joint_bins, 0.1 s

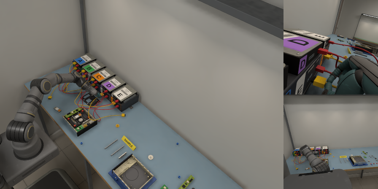R joints -39 69 -23 59 141 -70 -23, 617 83 32, 51 -28 -81, -19 -96 21, 0, tips 15 31 91, 16 42 92, 5 37 53. Torso joints 563. Base. Camera -52 -797 1203, 55 43 -72, 69 -72 10

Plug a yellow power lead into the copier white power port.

126 122 126 141 123 139 129 0 128 128 128 128 128 128 128 128 128 128 128 128 128
